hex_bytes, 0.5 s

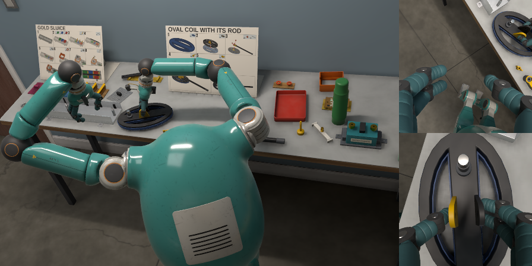R -449 1177 1412, -32 95 0, -6 -2 100, 34, tips 0 -25 144, 12 27 146, -12 27 146. L -561 933 1147, -13 95 28, 82 -5 58, 50, tips 0 34 145, 12 -33 147, -12 -33 147. Base. Camera 1234, -11 69 72, 99 16 0

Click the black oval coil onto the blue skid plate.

7D77F889880B7FE7E5B018006598AC8009738788009738798008008008008008009BA800800800800800800800800800800800800
